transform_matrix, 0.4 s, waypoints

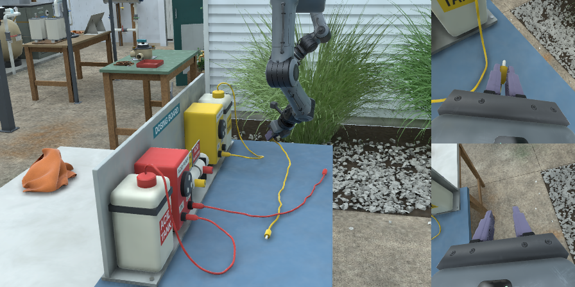R 129 -445 277, 71 -2 -70, -4 -100 0, 40. L 109 -18 95, 51 -53 -68, -72 -69 0, 15. Base. Camera -106 1947 810, 21 -91 -35, -98 -22 -2
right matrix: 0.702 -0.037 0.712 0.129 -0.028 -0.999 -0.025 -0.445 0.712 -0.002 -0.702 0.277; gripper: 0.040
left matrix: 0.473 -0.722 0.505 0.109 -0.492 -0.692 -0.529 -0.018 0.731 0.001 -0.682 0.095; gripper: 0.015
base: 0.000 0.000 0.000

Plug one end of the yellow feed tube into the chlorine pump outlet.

right matrix: 0.703 -0.037 0.710 0.128 -0.027 -0.999 -0.026 -0.445 0.711 -0.001 -0.703 0.277
left matrix: 0.650 -0.304 0.697 0.184 -0.211 -0.953 -0.219 0.061 0.730 -0.005 -0.683 0.093; gripper: 0.000
